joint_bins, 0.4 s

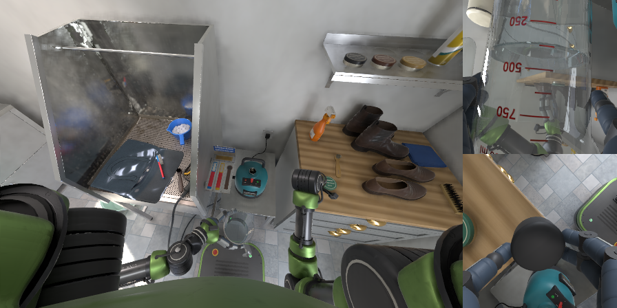R joints -1 -12 138 -40 -95 -157, 366 -327 986, -11 -27 -96, -74 66 -10, 52, tips 0 -37 145, 12 32 146, -12 30 146. L joints -71 -53 136 -66 -40 -33, 219 -6 959, 23 -85 -47, 97 26 0, 117, tips 0 68 147, 12 -64 147, -12 -68 148. Torso joints 655. Base. Head 5 55. Camera 103 3 1650, 57 5 -82, 9 -100 0

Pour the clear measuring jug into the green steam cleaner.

127 127 129 127 127 129 74 128 128 128 128 128 128 128 128 128 125 127 128 125 126 132 208 128 128 128 128 128 128 128 128 128 128 152 78 134 128 128
